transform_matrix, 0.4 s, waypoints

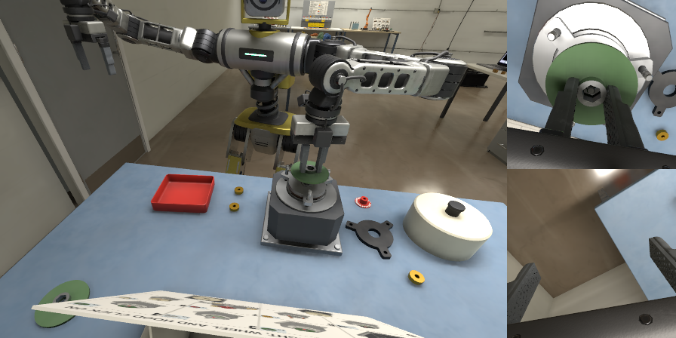R 350 -420 332, 0 0 -100, 7 100 0, 110. L 393 260 188, 0 0 -100, -41 91 0, 27. Base. Camera 870 303 498, -76 -30 -57, -38 92 2
right matrix: -0.997 0.073 0.004 0.350 0.073 0.997 0.001 -0.420 -0.004 0.001 -1.000 0.332; gripper: 0.110
left matrix: -0.913 -0.409 0.000 0.393 -0.409 0.913 -0.005 0.260 0.002 -0.005 -1.000 0.188; gripper: 0.027
base: 0.000 0.000 0.000

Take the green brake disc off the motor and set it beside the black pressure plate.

left matrix: -0.913 -0.409 0.004 0.393 -0.409 0.913 -0.003 0.260 -0.002 -0.005 -1.000 0.223; gripper: 0.016
